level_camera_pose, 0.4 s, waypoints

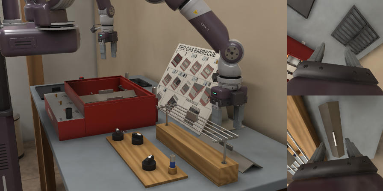R 241 354 913, 0 100 0, 92 0 40, 64. L -183 256 1685, 0 100 0, 63 0 78, 64. Base. Camera 439, 0 27 96, 100 2 0
R560589478500600500592500540064 L454564671500600500563500578064 B500500500

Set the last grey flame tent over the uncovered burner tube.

R560592478500600500592500540026
